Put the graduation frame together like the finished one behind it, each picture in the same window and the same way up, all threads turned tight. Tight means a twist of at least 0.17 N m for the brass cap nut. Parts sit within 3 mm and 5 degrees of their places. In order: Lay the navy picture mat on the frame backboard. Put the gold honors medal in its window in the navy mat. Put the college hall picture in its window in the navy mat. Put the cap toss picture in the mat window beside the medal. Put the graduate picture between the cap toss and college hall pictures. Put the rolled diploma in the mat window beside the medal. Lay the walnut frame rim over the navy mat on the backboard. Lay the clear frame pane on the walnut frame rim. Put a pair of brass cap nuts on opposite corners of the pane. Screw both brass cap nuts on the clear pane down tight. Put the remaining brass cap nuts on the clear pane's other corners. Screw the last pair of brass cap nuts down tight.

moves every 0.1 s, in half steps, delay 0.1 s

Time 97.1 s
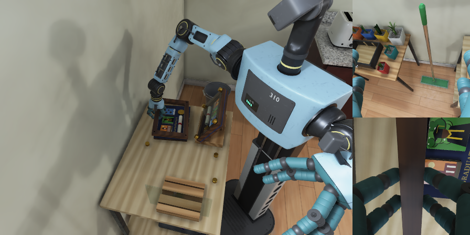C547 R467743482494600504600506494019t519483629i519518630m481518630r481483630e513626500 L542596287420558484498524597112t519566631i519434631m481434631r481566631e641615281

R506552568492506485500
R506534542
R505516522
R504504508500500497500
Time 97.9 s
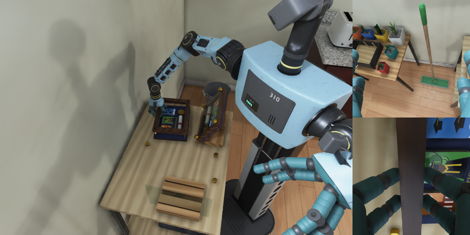C547 R468752493503600500599497490019t519483629i519518630m481518630r481483630e519642501 L542596287420558484498524597112t519566631i519434631m481434631r481566631e642615281

hold
hold
R504494498500500497500
Rt500527486i500457468m500457468r500542469
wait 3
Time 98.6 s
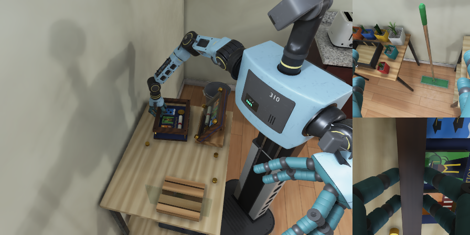C547 R468752493504600500599496490019t519483630i519518630m481518630r481483630e519642501 L542596287420558484498524597112t519566631i519434631m481434631r481566631e642615281

R504504498
R504512498500502497500
R504518498
R504520498
R504522498
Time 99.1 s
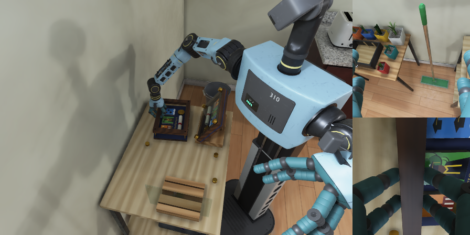C547 R468754493504600500599496489019t519483630i519518630m481518630r481483630e519644501 L542596287420558484498524597112t519566631i519434631m481434631r481566631e641615281

R503524500501500498500
R503530500
R503534500
R503534500
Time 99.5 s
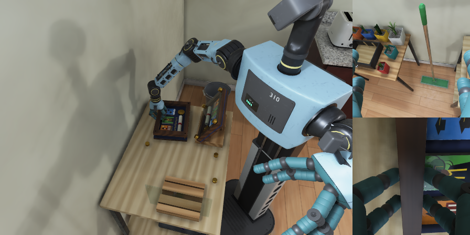C547 R468758493505600500599495489019t519483630i519518630m481518630r481483630e520649499 L542596287420558484498524597112t519566631i519434631m481434631r481566631e641615281

R504530498500500500500t500521490i500465478m500465478r500534479
Rt500507498i500486495m500487495r500513495
Rt500499500i500501500m500501500r500499500
R503504500t500497500i500503500m500503500r500497500
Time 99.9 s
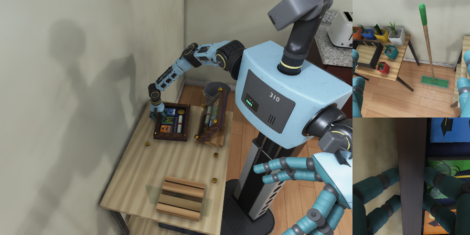C547 R468763493504600500599496489021t519481630i519519630m481519630r481481630e521655497 L542596287420558484498524597112t519566631i519434631m481434631r481566631e641615281

R503504500t500496500i500504500m500504500r500496500
hold
hold
Ri500504501m500504501
hold
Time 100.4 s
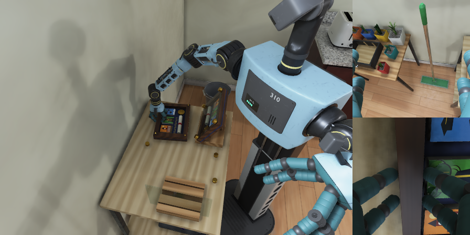C547 R468763493505600500599495489027t519477630i519521630m481521630r481477630e521655496 L542596287420558484498524597112t519566631i519434631m481434631r481566631e641615281

Rt500501500i500504501m500504501
Ri500504501m500505501
Ri500504501
hold
Rm500503501
Ri500503501
hold
Rm500501501
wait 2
R503484503
R503466500502502501500t500494500i500508500m500506501r500494500
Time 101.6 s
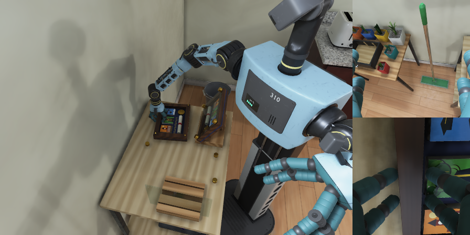C547 R468763493505600500599495489029t519478630i519524630m481524630r481477630e521655496 L542596287420558484498524597112t519566631i519434631m481434631r481566631e641615281

R502448494504516501500t500480501i500519500m500519501r500481501
R503440484507532501500t500469501i500528500m500529500r500470501
R503446474512554502500t500472500i500526500m500527499r500471500
R503452466514570502500t500483500m500518499
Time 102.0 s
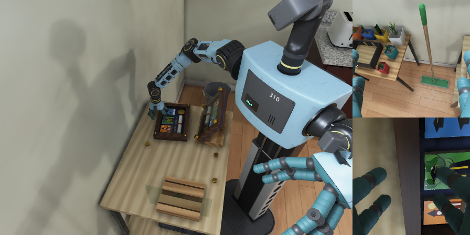C547 R468756492504600502598496480076t519454632i519545632m481545632r481456632e520646500 L542596287420558484498524597112t519566631i519434631m481434631r481566631e642615281

R503458459516580500500
R503460456517586499500
R503460453515588494500
R501456452512588495500i500501500
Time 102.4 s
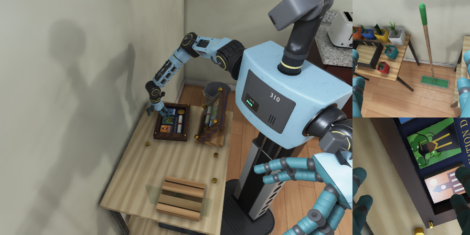C547 R469749486506599508581500442099t519442631i519557631m481558631r481443631e518643500 L542596287420558484498524597112t519566631i519434631m481434631r481566631e642615281

R501452449511588493500
R499446445508588491500
R500440440506588490500
R497434435502588488500
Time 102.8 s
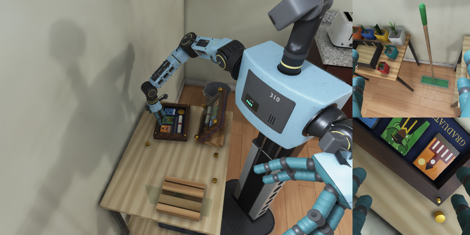C547 R469743479513599510551502414099t519442631i519558631m481558631r481443631e517643500 L542596287420558484498524597112t519566631i519434631m481434631r481566631e642615281

R498426431497588487500
R498418425493588486500
R496408418492588485500
R494398411487588484500
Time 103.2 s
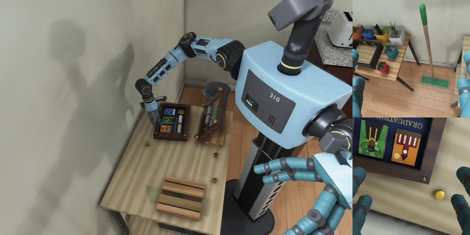C547 R468731466523597499500499400100t519442631i519558631m481558631r481443631e515641499 L542596287420558484498524597112t519566631i519434631m481434631r481566631e641615281

R490390406484586481500
R490384403480584480500
R489382404477584478500e489450504
R488384406474582478500e485420503
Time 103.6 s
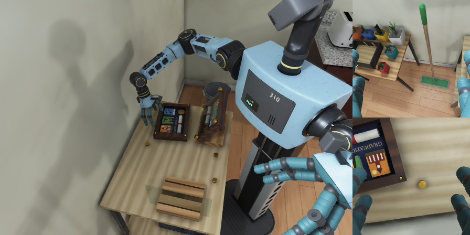C547 R466714451527594480455494411100t519442631i519558631m481558631r481443631e513635500 L542596287420558484498524597112t519566631i519434631m481434631r481566631e642615281

R488390412470582477500e483384499
R487396419468582479500e484370491
R485404427466582479500e499372492
R484410435466584482500
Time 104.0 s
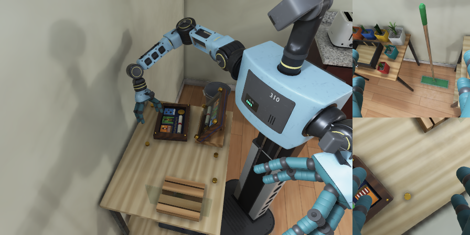C547 R465699439524588459425491435100t519442631i519558631m481558631r481442631e511622500 L542596287420558484498524597112t519566631i519434631m481434631r481566631e642615281

R482418443466584482500
R484424450466584484500e539442512
R486432454466584487500e550462521
R489438457466584490500e558476528
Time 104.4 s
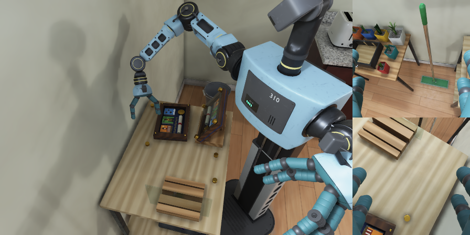C547 R461684427506576435402492480099t519442631i519558631m481558631r481442631e516606500 L542596287420558484498524597112t519566631i519434631m481434631r481566631e642615281

R491442458467584493500e558486528
R492446462470582496500e555488525
R493452465473574498500e543488518
R496460471477562499500e529484509
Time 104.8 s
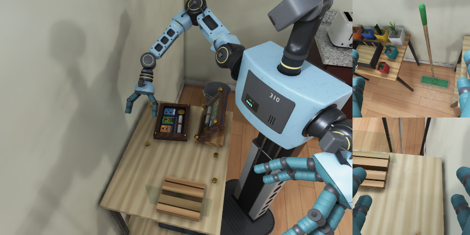C547 R459676421481566427402495521099t519442631i519558631m481558631r481442631e522604503 L542596287420558484498524597112t519566631i519434631m481434631r481566631e642614281

R498470477483544499500
R499480486487528500500
hold
hold
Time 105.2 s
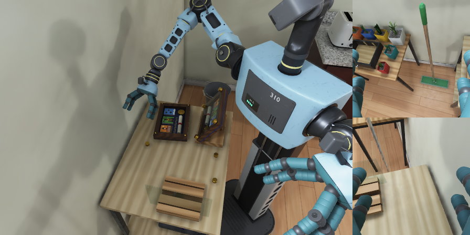C547 R458671417461559429412499548099t519442631i519558631m481558631r481442631e526601504 L542596287420558484498524597112t519566631i519434631m481434631r481566631e642615281

hold
hold
hold
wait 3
R500500503500502500500
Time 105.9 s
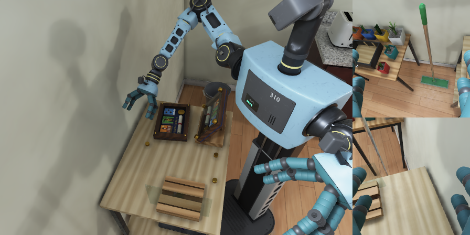C547 R458670417459557429413500550099t519442631i519558631m481558631r481442631e526601504 L542596287420558484498524597112t519566631i519434631m481434631r481566631e642615281

hold
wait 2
R504498501
hold
B500500499
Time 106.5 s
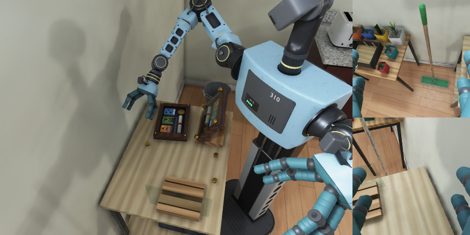C547 R457670417459557429414500550099t519442631i519558631m481558631r481442631e526601504 L542596287420558484498524597112t519566631i519434631m481434631r481566631e642615281

B497498492
B490496480
B483493464
B477491450
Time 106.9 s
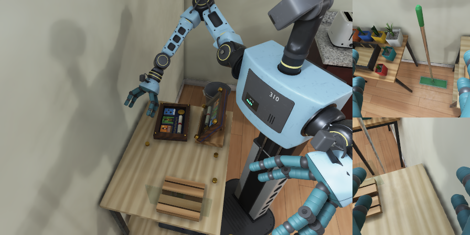C547 R459671423456558431416500554099t519442631i519558631m481558631r481442631e530600507 L539597290420558487501523597112t519566631i519434631m481434631r481566631e639615281

B471488439
B467487431
B465486425
B464486423
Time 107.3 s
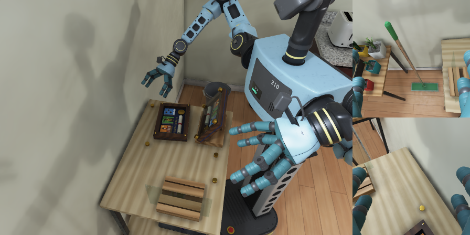C547 R475670458444557440427500568099t519442631i519558631m481558631r481442631e556600526 L529596314419558502519524595112t519566631i519434631m481434631r481566631e627615285

B465487425
B467488430
B471489438
B476490449
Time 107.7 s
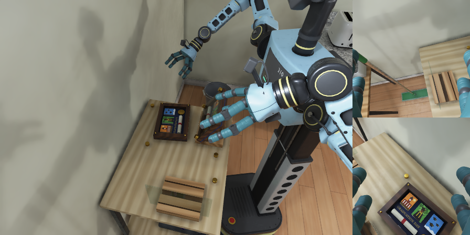C547 R502670498432557454444500583099t519442631i519558631m481558631r481442631e601600545 L522596344421558520540524588112t519566631i519434631m481434631r481566631e609614295

B482492462
B489495476
B496498489
R495500495 B500496489
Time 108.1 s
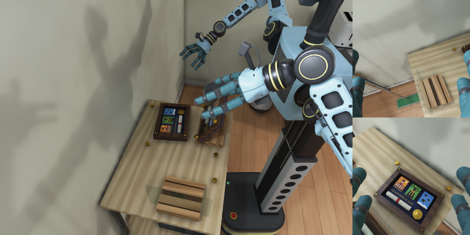C547 R514670510428557460451500587099t519442631i519558631m481558631r481442631e616600549 L522596355423558526547524585112t519566631i519434631m481434631r481566631e603615299

B500490478
B499484461
B498478447
B497473436
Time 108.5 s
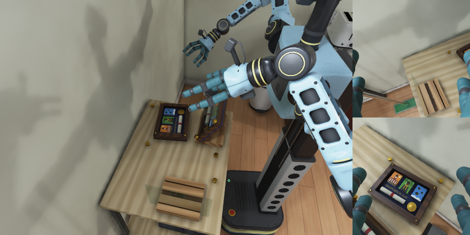C547 R522670524425558467460500592099t519442631i519558631m481558631r481442631e629601555 L514597369426558534555523580112t519566631i519434631m481434631r481566631e591614307

B496470429
B495469424
B495469424
B496470427
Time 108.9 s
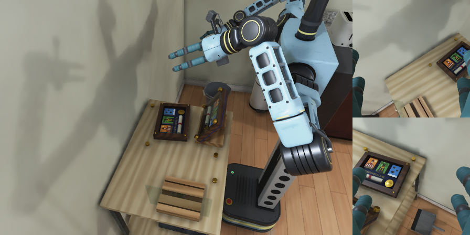C547 R548671558420557483480500598099t519442631i519558631m481558631r481442631e659600564 L508596408435558549571524566112t519566631i519434631m481434631r481566631e570615329

B497472433
B497476442
B498481454
B499487468
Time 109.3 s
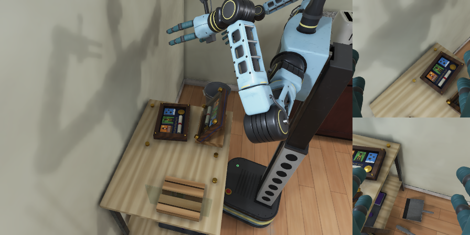C547 R571671578418557496495500600099t519442631i519558631m481558631r481442631e679600566 L508596436443558558580524555112t519566631i519434631m481434631r481566631e558615346

B499493484
hold
hold
hold
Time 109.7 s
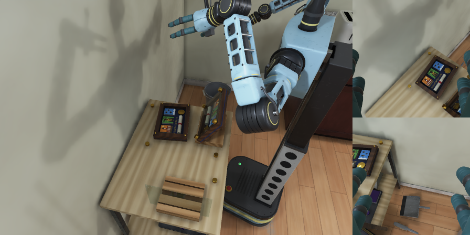C547 R578670582418557500500500600099t519442631i519558631m481558631r481442631e687600566 L509596443446558561583524551112t519566631i519434631m481434631r481566631e554615354

hold
hold
hold
hold
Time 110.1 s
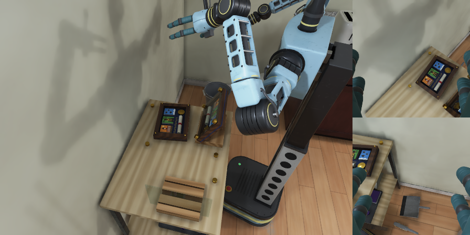C547 R578670582418557500500500600099t519442631i519558631m481558631r481442631e687600566 L509596443446558561583524551112t519566631i519434631m481434631r481566631e554615354

hold
hold
hold
R502506499e500506500 L504506499e500506500
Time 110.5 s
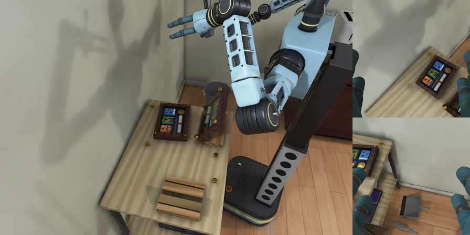C547 R578670582418557500500500600099t519442631i519558631m481558631r481442631e687600566 L509596443446558561583524551112t519566631i519434631m481434631r481566631e554615354

R502514499e500516500 L504514499e500516500
R502526499e500528500 L504526499e500528500
R502538499e500540500 L502538499e500538500
R501550497e500550500 L501550497e500550500
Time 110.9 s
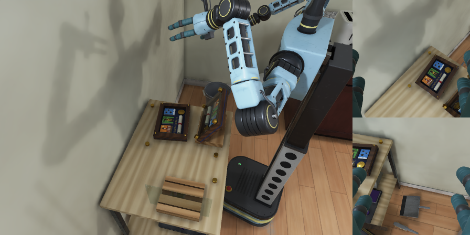C547 R578673582418557500500500600099t519442631i519558631m481558631r481442631e687602567 L509599443446558561583524551112t519566631i519434631m481434631r481566631e554617354

R501560497e501560502 L501562497e498562501
R503568497e499564503 L503568497e496572501
R504568499e499566503 L504568499e496572501
R504564499e499562503 L504564499e498566501
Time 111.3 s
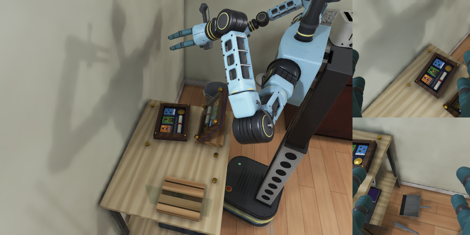C547 R578684582418557500500500600099t519442631i519558631m481558631r481442631e687613567 L509610443446558561583524551112t519566631i519434631m481434631r481566631e553628354

R502560499e500560500 L502560499e498560501
R502558499e500558500 L501558497e500560500
R502558499e500560500 L501558497e500560500
R501556497e500558500 L503556497e500558500
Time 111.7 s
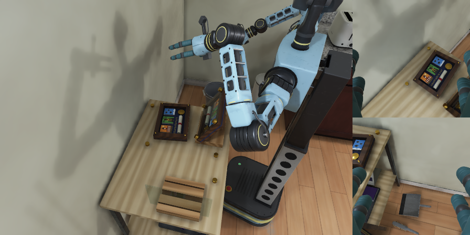C547 R578693582418557500500500600099t519442631i519558631m481558631r481442631e687623567 L509619443446558561583524551112t519566631i519434631m481434631r481566631e553638354

R501558497e500558500 L504558499e500558500
R501556497e500558500 L504556499e500556500
R504556499e500556500 L502556499e502556499
R504556499e500556500 L501556497e500558500
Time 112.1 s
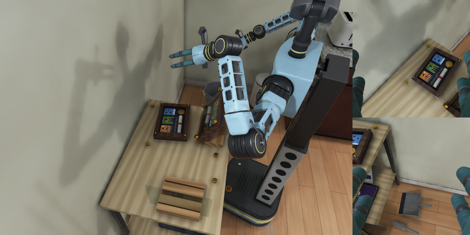C547 R578702582418557500500500600099t519442631i519558631m481558631r481442631e687632567 L509628443446558561583524551112t519566631i519434631m481434631r481566631e553647354

R504554499e500556500 L501554497e500556500
R502554499e500554500 L503554497e500556500
R501554497e500556500 L504554499e500556500
R502552499e500554500 L504554499e500554500
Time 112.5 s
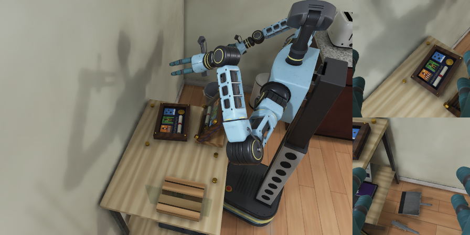C547 R578711582418557500500500600099t519442631i519558631m481558631r481442631e687640567 L509637443446558561583524551112t519566631i519434631m481434631r481566631e553656354

R502550499e500552500 L502552499e502552499
R502550499e500552500 L501552497e502552499
R502554499e500554500 L501554497e500554500
R501554497e500556500 L503552497e500554500
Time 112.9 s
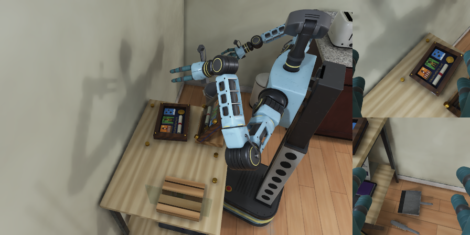C547 R578719582418557500500500600099t519442631i519558631m481558631r481442631e687649567 L509645443446558561583524551112t519566631i519434631m481434631r481566631e553664354

R501554497e500554500 L504552499e500554500
R501552497e500554500 L504552499e500554500
R502550499e500552500 L502552499e500552500
R502550499e500552500 L502550499e500550500
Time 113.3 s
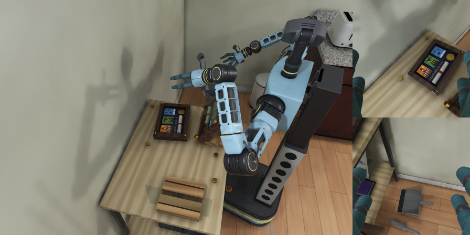C547 R578728582418557500500500600099t519442631i519558631m481558631r481442631e687657567 L509653443446558561583524551112t519566631i519434631m481434631r481566631e553672354

R502546499e501548497 L501546497e502544499
R502538499e502542495 L501538497e506536498
R502526499e502530495 L503526497
hold
